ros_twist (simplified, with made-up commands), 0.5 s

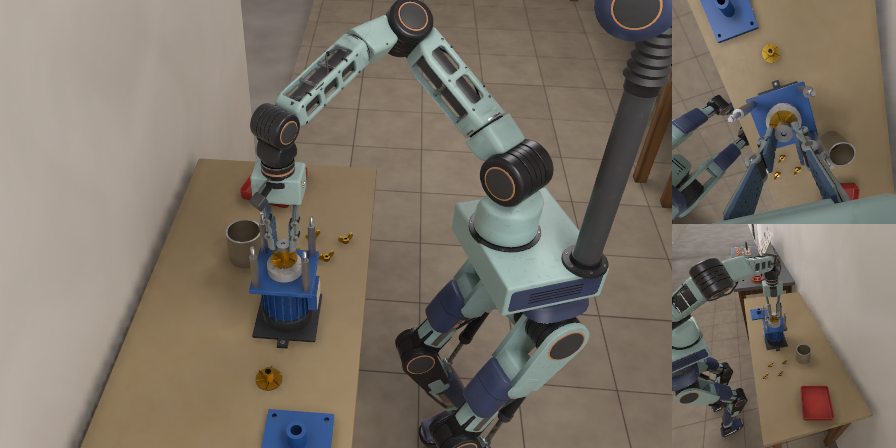R 490 -73 237, 0 -2 -100, 92 -38 0, 27. Base. Camera 649 969 1212, -19 -72 -66, -97 25 0

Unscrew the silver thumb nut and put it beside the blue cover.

twist: {linear: {x: 0.003, y: -0.001, z: 0.001}, angular: {x: 0.01, y: 0.01, z: 1.98}}
gripper: {position: 0.012}
cmd_vel: {linear: {x: 0.000, y: 0.000}, angular: {z: 0.000}}
